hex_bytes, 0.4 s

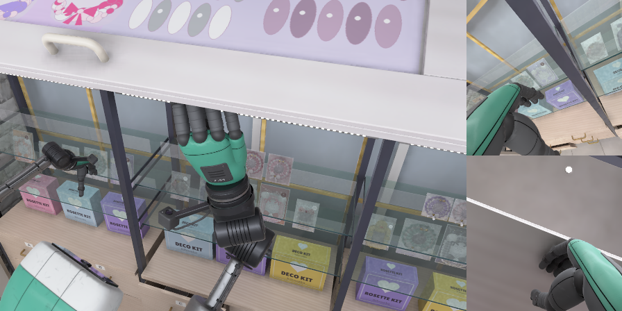R -49 199 434, -14 -73 67, -20 -64 -74, 36, tips 15 22 124, 21 72 125, 4 74 125, -12 72 122, -28 75 109. L -503 853 1009, 0 100 -1, -6 -1 -100, 96, tips 15 12 123, 21 -106 124, 4 -106 125, -13 -107 122, -28 -104 102. Camera 965, 1 59 81, 100 -1 0

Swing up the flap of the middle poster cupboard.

7BA9E48DB8008008008928008008008008008008007EE80C8008008008008008007D385E7E3812809800000800800800800800800800800800800800800800800800
